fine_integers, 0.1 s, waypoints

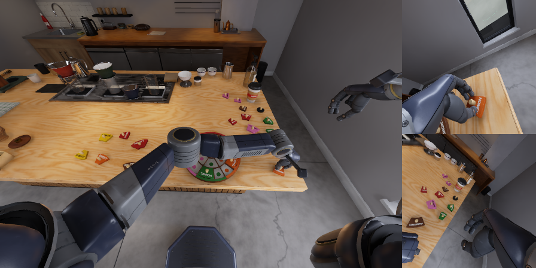R 484 -464 1221, 0 0 -100, 100 0 0, 20, tips 15 29 124, 24 64 125, 6 64 125, -10 40 66, -21 39 60. L 404 -352 976, 0 0 -100, -34 94 0, 21, tips 15 -29 125, 24 -65 126, 6 -65 126, -10 -41 66, -21 -39 59. Base. Camera 111 -1 1531, 65 2 -76, 3 -100 0
48391,-46360,122093,-22199,-22201,9,2019,1500,2909,12404,2363,6426,12526,594,6429,12502,-1003,4016,6635,-2150,3929,5972,40400,-35208,97626,5421,-30913,42,2121,1533,-2853,12468,2397,-6485,12554,607,-6462,12563,-979,-4063,6563,-2125,-3890,5925,0,0,0

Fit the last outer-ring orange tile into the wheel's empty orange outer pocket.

48405,-46371,122082,-22210,-22209,14,2008,1513,2904,12402,2360,6420,12497,591,6439,12502,-1011,4093,6604,-2127,3931,5984,40393,-35210,97637,5423,-30912,36,816,1533,-3453,12468,2397,-5885,12554,607,-5862,12563,-995,-3989,6554,-2101,-3891,5933,-66,-37,0
